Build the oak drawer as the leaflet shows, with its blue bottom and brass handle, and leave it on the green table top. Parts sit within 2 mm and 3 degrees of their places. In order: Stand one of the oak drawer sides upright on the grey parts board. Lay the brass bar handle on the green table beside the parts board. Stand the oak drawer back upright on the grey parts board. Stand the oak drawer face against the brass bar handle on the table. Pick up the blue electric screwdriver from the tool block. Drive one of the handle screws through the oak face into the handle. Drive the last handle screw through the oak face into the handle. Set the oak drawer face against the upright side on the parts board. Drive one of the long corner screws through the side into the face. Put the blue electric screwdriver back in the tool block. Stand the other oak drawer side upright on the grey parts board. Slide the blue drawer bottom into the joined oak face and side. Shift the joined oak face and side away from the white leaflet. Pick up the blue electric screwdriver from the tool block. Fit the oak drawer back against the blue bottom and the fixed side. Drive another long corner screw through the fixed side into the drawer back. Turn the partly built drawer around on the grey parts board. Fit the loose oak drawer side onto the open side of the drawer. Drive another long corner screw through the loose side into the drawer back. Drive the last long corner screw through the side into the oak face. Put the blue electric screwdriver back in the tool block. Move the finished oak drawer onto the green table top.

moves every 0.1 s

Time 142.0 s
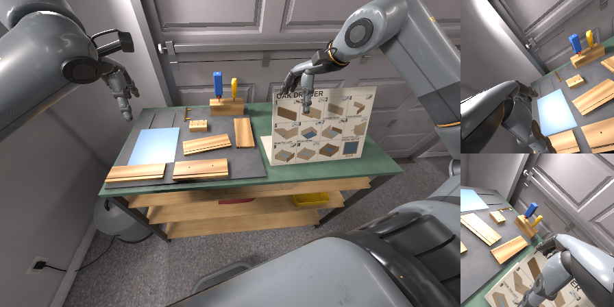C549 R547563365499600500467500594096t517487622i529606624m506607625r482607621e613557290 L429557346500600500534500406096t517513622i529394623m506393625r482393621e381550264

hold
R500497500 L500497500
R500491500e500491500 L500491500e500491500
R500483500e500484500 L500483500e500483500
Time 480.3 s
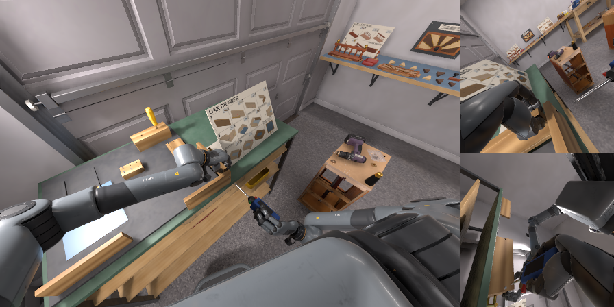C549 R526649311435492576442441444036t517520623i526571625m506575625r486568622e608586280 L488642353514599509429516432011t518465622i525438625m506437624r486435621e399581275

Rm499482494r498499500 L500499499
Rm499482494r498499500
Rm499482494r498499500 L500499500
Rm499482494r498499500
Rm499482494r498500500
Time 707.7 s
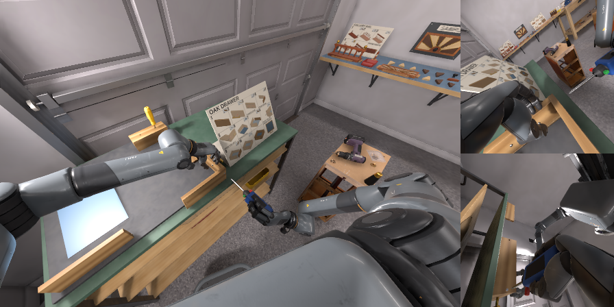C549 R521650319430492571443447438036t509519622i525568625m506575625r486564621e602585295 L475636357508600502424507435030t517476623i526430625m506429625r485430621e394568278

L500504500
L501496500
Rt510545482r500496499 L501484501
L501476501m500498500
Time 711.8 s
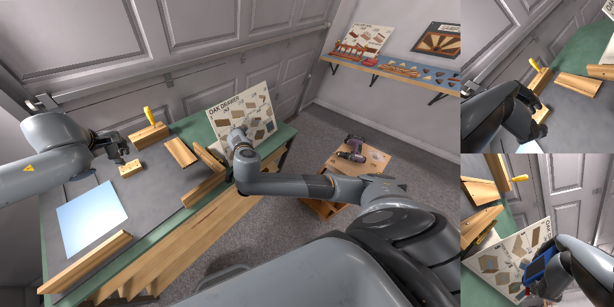C549 R508609366536573558445466576036t509519622i525568625m506575625r486565621e592593300 L405601337500600500533500406030t517476623i526430625m506430624r485430621e370544233

R495464512480506511500e485497519
R498465509480503512500e488496515 L501499500
R500467507480502512500e490496513
R502469504480500513500t508545482
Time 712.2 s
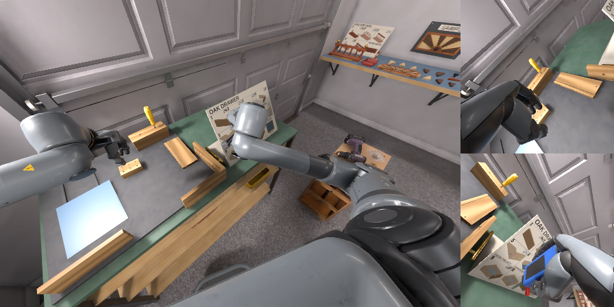C549 R507596369523592531453482587036t508520622i525568625m506575625r486565621e587591307 L405601337500600500533500406030t517476623i526430625m506430624r485430621e370544233

R502470503480499514500
R503472502481498514500
R504476501483498512500r501495499
R504482500487498509500
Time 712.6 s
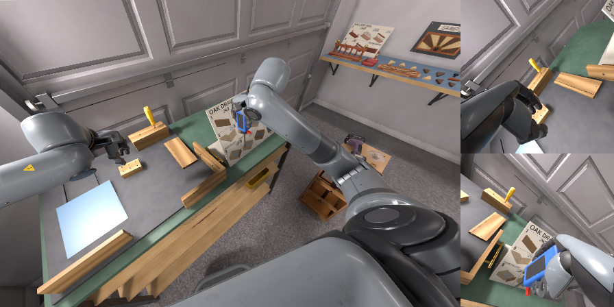C549 R507586368504600505452497588035t507520622i525568624m506575625r486565621e583591310 L405601337500600500533500406030t517476623i526430625m506430624r485430621e370544233

R502488500491499506500
R501494500t510545483r500497499
R500497500499500501500
hold
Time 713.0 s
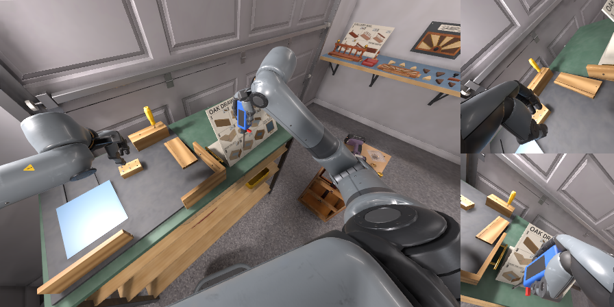C549 R508584368500600499452501588035t507520622i525568624m506575625r486565621e581591311 L405601337500600500533500406030t517476623i526430625m506430624r485430621e370544233

hold
Rr501495499
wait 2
Rt511545482r500498499
hold
L500499500
Rr501495499
hold
B501500503
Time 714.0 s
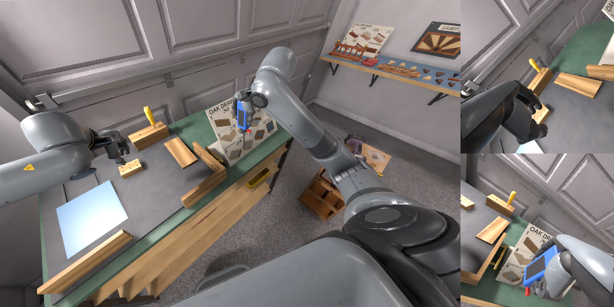C549 R508584368500600500452500588036t508519622i525568624m506575625r486565621e581591311 L405601337500600500533500406030t517476623i526430625m506430624r485430621e370544233

Rr500498499 B503500513
B506500528
R498499500 L498501499 B510500543
Rr501495499 B513501554
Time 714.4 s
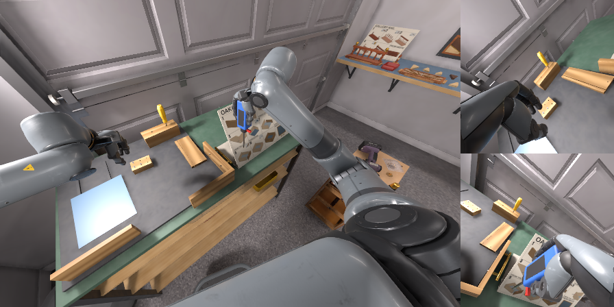C549 R507584368500600500452500588036t508520622i525568624m506575625r486565621e583591309 L405601337500600500533500406030t517476623i526430625m506430624r485430621e370544235

R496499500 L497501499 B515501563
L498500499500499500500 B516501569
Rr500498499 B517501573
B517501574
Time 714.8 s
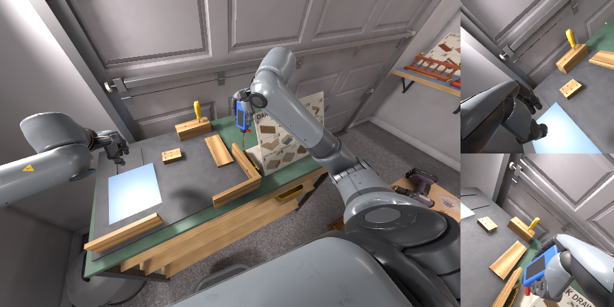C549 R507584368500600500452500588036t508520622i525568624m506575625r486565621e584591308 L405601336500600500534500406030t517476623i526430625m506430624r485430621e371544236

B517501571
Rr501495499 B516501567
B514501561
B512501549
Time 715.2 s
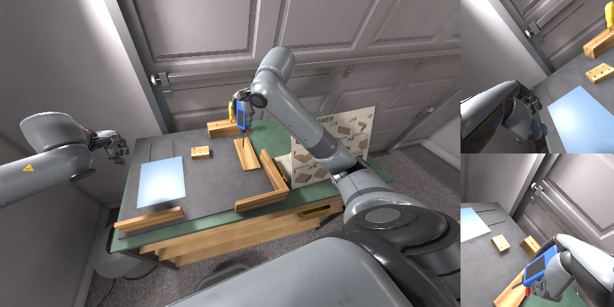C549 R507584368500600499452501588036t508520622i525568624m506575625r486565621e583591309 L405601336500600500534500406030t517476623i526430625m506430624r485430621e371544234

Rr500498499 L501499499 B509501537
B506500523
R503499499 L503499500 B502500510
Rt511545482r500495499 L503499500500501500500
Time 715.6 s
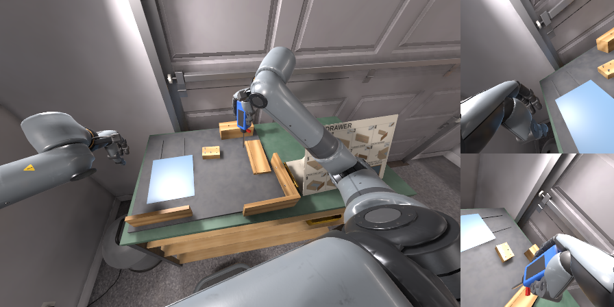C549 R508584368501600500452501588036t508520622i525568624m506575625r486565621e581591311 L405601337500600500534500406030t517476623i526430625m506430624r485430621e371544233

R503498499
R501498499
Rr500498499
hold
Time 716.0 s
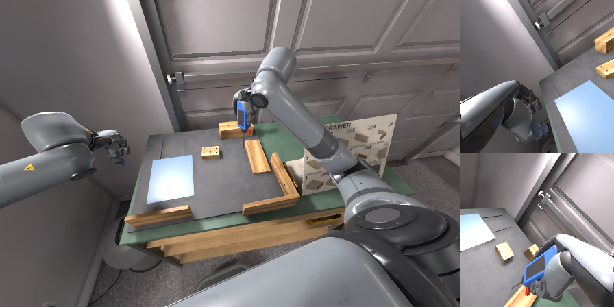C549 R508584368500600500452500588036t508519622i525568624m506575625r486565621e581591311 L405601337500600500533500406030t517476623i526430625m506430624r485430621e370544233

hold
Rr500495499
hold
hold
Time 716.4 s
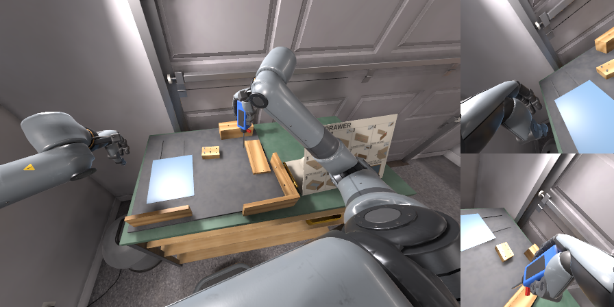C549 R508584368500600500452500588036t508519622i525568624m506575625r486565621e581591311 L405601337500600500533500406030t517476623i526430625m506430624r485430621e370544233

R497499506499503499500r500498499
R495499515498506498500
R491499527497510498500
R487500536496514497500r500495499
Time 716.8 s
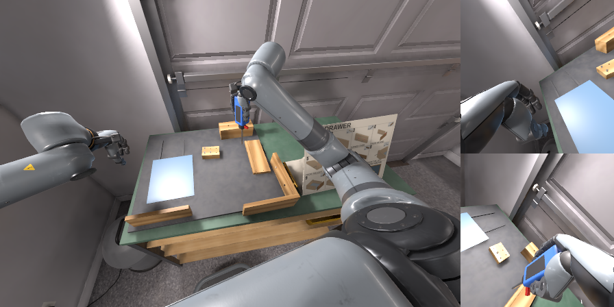C549 R505584377502600495462505592036t508519622i525568624m506575625r486565621e577588316 L405601337500600500533500406030t517476623i526430625m506430624r485430621e370544234

R483501543496517496500
R481503547496520495500
R481505547498521496500r500498499
R482506546500521496500
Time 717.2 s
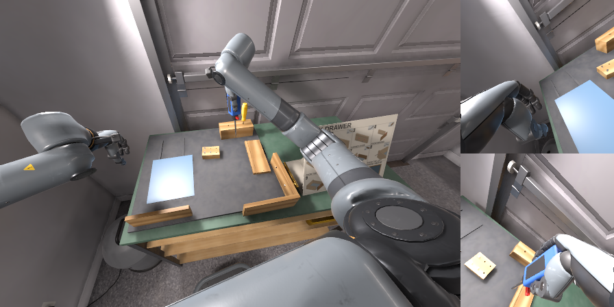C549 R497586396506599487490513599036t508519622i525568624m506575625r486565621e561579326 L405601337500600500533500406030t517476623i526430625m506430624r485430621e370544233

R484508545503521496500
R486509544507521497500r500495499
R489509543509521498500
R491508542510520499500
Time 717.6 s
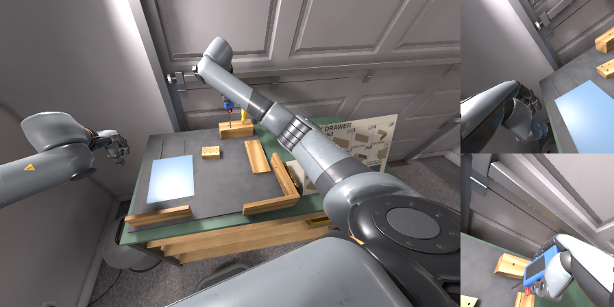C549 R492591415507599492521506597036t508519622i525568624m506575625r486565621e544571331 L405601337500600500533500406030t517476623i526430625m506430624r485430621e370544233

R494507537510517499500r500498500
R496506531509514499500
R497503522508510499500r500499500
R498500514506506500500
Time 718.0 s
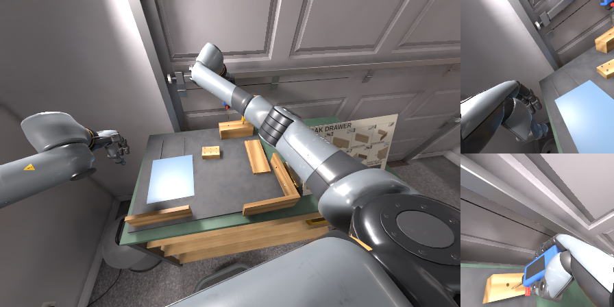C549 R490594428507600501539496592036t508519622i525568625m506575625r486565621e529565331 L405601337500600500533500406030t517476623i526430625m506430624r485430621e370544233

R500499507
hold
hold
hold
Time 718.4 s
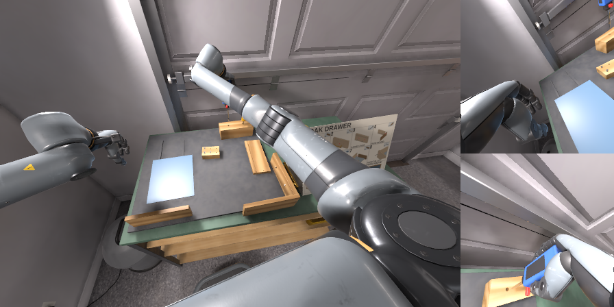C549 R489594429507600503540495591036t508519622i525568625m506575625r486565621e527564331 L405601337500600500533500406030t517476623i526430625m506430624r485430621e370544233

hold
hold
hold
R501498499
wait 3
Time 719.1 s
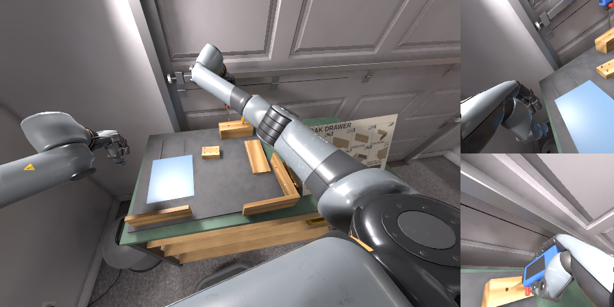C549 R490594429507600503540495591036t508519622i525568625m506575625r486565621e528564331 L405601337500600500533500406030t517476623i526430625m506430624r485430621e370544233

hold
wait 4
R497503497502500498500
R494508495504500497500
R493512493505500497500
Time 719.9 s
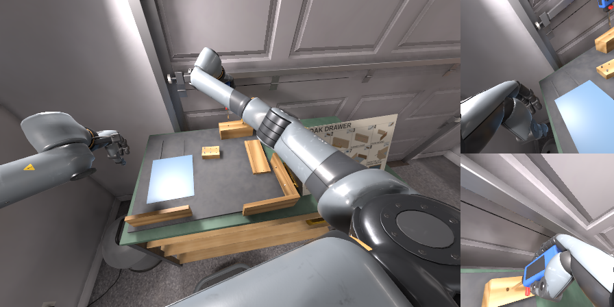C549 R489596428509599506540491591036t508519622i525568624m506575625r486565621e528566330 L405601337500600500533500406030t517476623i526430625m506430624r485430621e370544233

R494510494505500497500
R497506496503500498500
hold
hold
